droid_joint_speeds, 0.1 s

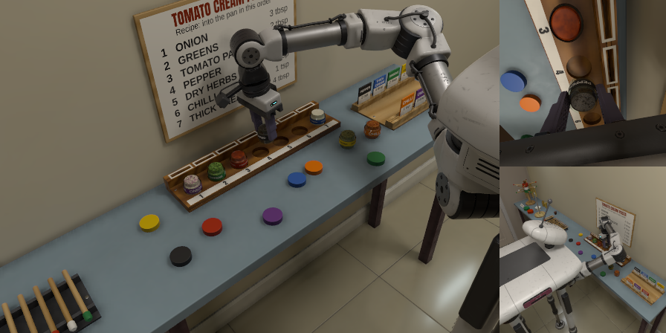R joints 38 115 -85 102 112 -97 154, 698 107 791, -1 -14 -99, 100 1 -1, 40. Torso joints 365. Base. Camera 16 618 1379, 65 -43 -63, -61 -79 -8

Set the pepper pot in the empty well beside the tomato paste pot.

[-0.12, -0.01, -0.07, 0.06, -0.08, 0.07, 0.22, 0.99, 0.000, 0.000, 0.000, 0.00]
